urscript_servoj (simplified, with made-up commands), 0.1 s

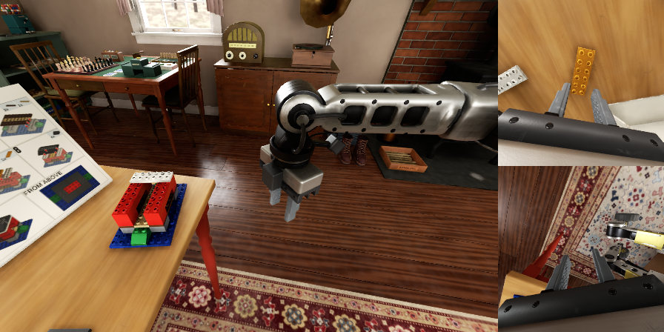R joints 96 49 -92 120 -86 90 -33, 370 -165 89, 0 0 -100, -97 -25 0, 38. L joints 71 112 -80 118 -87 80 125, 248 494 53, 0 0 -100, 87 48 0, 38. Torso joints 303. Base. Camera 123 -24 409, 76 -22 -62, -28 -96 0
right: servoj([1.6670, 0.8527, -1.6057, 2.1022, -1.4942, 1.5671, -0.5736])
right: rq_move(166)
left: servoj([1.2478, 1.9527, -1.4003, 2.0535, -1.5216, 1.4007, 2.1830])
left: rq_move(168)
set_torso([0.303])
set_base([0.000, 0.000, 0.0000])

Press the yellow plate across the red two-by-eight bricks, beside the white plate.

left: servoj([1.2312, 1.9823, -1.4484, 2.0291, -1.5297, 1.3416, 2.1613])
